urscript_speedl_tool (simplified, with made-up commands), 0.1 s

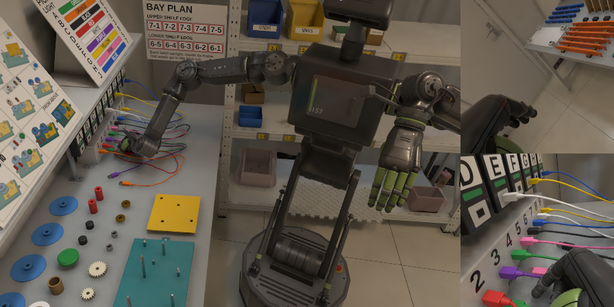R -389 870 1164, -73 67 13, 9 -9 99, 13, tips 16 27 125, 15 65 126, 7 44 74, -10 40 66, -22 39 59. L 354 516 597, 0 100 0, 44 0 90, 96, tips 15 12 123, 21 -106 124, 4 -106 125, -13 -107 122, -28 -104 102. Base. Camera 889, 3 60 80, 100 -6 0

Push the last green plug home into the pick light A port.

right: speedl(in_tool([0.034, -0.008, 0.040, 0.00, 0.00, 0.00]), a=5)
right: rq_move(215)
right: set_thumb([-0.005, 0.009, -0.003])
right: set_index([0.000, 0.000, 0.000])
right: set_middle([0.000, 0.000, 0.000])
right: set_ring([0.000, 0.000, 0.000])
right: set_little([0.000, 0.000, 0.000])
left: speedl(in_tool([0.000, 0.000, 0.000, 0.00, 0.00, 0.00]), a=5)
left: rq_move(0)
left: set_thumb([0.000, 0.000, 0.000])
left: set_index([0.000, 0.000, 0.000])
left: set_middle([0.000, 0.000, 0.000])
left: set_ring([0.000, 0.000, 0.000])
left: set_little([0.000, 0.000, 0.000])
set_base([0.000, 0.000, 0.00])
